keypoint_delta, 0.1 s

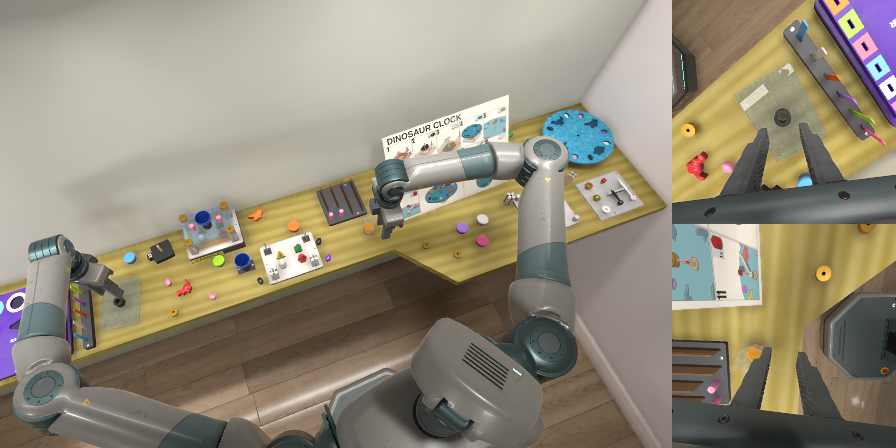R 104 1090 559, -1 100 0, 23 0 -97, 34. L -648 1106 384, 0 100 0, -98 0 18, 42. Base. Camera 2041, -3 88 47, 100 3 0

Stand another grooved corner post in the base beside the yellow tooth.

R573501525504500500501499499 L500500500
